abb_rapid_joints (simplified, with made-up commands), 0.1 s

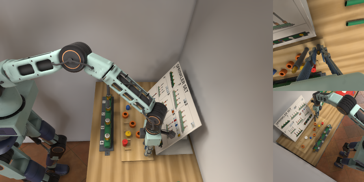R joints -1 64 -26 64 27 59 -27, 653 -137 59, -1 0 -100, 1 -100 0, 18. Torso joints 412. Base. Camera 507 -563 912, 10 69 -72, 100 -6 8
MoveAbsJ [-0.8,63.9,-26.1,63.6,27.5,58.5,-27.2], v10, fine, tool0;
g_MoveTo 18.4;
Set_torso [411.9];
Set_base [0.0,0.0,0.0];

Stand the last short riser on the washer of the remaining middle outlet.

g_MoveTo 0.0;
Set_base [-0.1,-0.1,0.0];
